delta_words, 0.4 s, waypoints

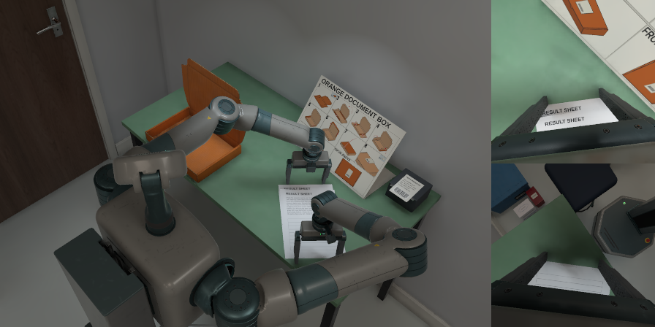R 255 1409 853, 0 99 -14, -100 0 -2, 128. L 247 1409 1205, 0 99 15, 100 0 2, 128. Base. Camera 2223, 1 74 68, 100 -1 0

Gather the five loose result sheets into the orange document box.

R away 10 tipaway 0 L right 1 up 1 near 11 tipaway 0 open 1 B500500500
